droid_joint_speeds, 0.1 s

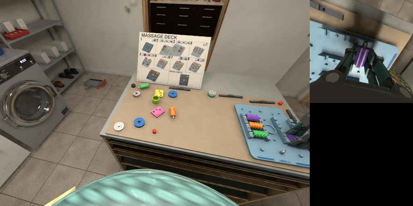R joints 137 77 43 123 -83 -84 -58, 569 -435 50, 1 0 -100, -99 -16 -1, 28. Torso joints 528. Camera 125 26 537, 65 23 -73, 34 -94 0

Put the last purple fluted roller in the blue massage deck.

[0.00, 0.00, 0.00, 0.00, 0.00, 0.01, 0.00, 0.66, 0.000]
